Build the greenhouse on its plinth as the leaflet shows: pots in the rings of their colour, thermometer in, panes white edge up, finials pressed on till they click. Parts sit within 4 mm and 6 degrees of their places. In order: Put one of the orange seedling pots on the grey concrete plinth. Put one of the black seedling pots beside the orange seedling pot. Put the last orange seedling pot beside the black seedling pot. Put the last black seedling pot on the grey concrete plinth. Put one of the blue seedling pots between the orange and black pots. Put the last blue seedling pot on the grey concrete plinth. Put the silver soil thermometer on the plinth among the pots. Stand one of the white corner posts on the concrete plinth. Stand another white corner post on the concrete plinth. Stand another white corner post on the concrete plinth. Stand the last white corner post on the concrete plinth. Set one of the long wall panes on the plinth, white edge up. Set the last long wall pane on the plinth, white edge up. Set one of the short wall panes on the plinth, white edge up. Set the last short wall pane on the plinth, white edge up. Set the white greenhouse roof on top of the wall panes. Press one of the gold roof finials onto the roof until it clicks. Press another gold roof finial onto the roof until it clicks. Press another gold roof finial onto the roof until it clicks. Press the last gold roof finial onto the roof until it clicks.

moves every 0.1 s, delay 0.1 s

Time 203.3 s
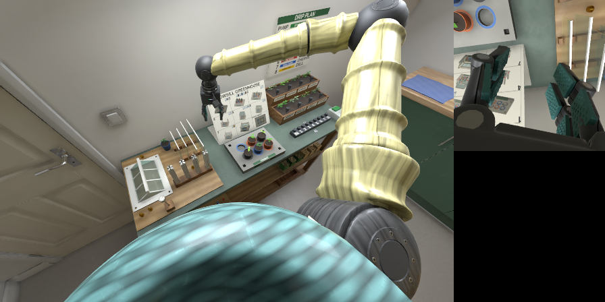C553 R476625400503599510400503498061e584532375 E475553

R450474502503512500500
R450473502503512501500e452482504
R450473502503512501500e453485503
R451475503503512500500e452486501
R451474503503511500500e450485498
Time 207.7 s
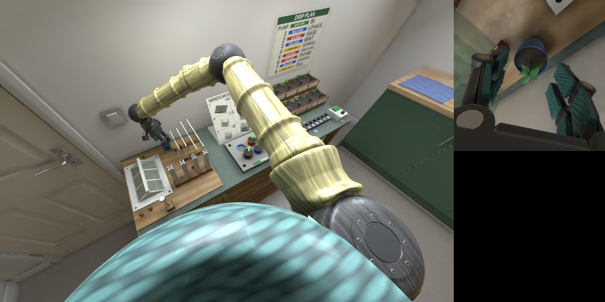C553 R402680405510598518412500548061e498563379 E475553

R501526500
R500516500
R500507499
hold
hold
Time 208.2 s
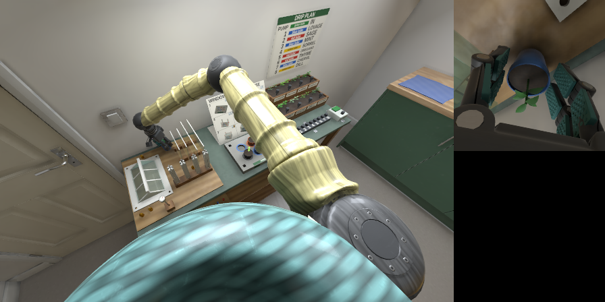C553 R402688404510598519412500548061e496568379 E475553

R500499500500500500485
hold
hold
hold
hold
R500500499500500500492
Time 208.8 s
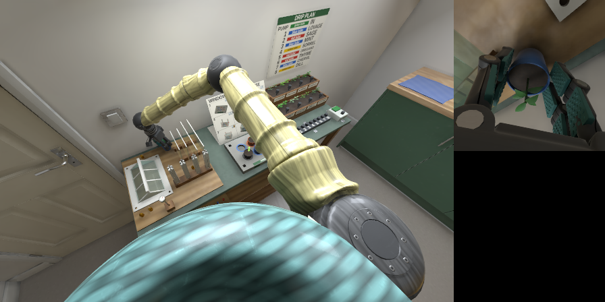C553 R402688405510598519412500548051e496568379 E475553

hold
hold
hold
R499491500
R499480500
R500465500e509480502
